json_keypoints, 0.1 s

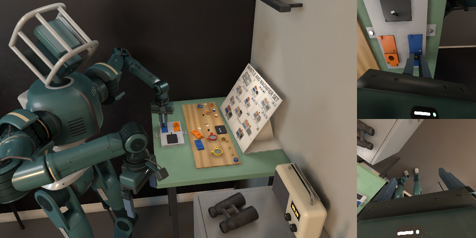R 495 -223 260, 0 0 -100, 0 -100 0, 110. L 195 438 32, 0 0 -100, -96 -29 0, 13. Base. Camera 871 -718 904, -38 75 -54, 90 43 -4
{"right": {"points": [494.4, -223.2, 380.0, 494.5, -158.2, 260.1, 494.5, -288.2, 260.0]}, "left": {"points": [195.1, 438.0, 152.0, 178.8, 433.1, 32.0, 210.8, 442.7, 31.9]}, "base": [0.0, 0.0, 0.000]}

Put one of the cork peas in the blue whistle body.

{"right": {"points": [494.7, -222.8, 379.9, 494.8, -157.8, 259.9, 494.8, -287.8, 259.9]}, "left": {"points": [195.4, 438.4, 150.9, 175.6, 432.5, 31.0, 214.7, 444.1, 30.9]}, "base": [0.0, 0.1, 0.000]}
